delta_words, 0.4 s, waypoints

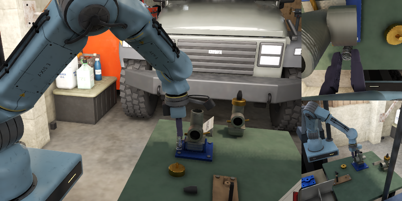R 88 370 767, 12 99 0, -5 1 -100, 17. Camera 1300, 0 34 94, 100 0 0

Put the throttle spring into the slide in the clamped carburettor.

R right 10 up 127 away 3 close 8
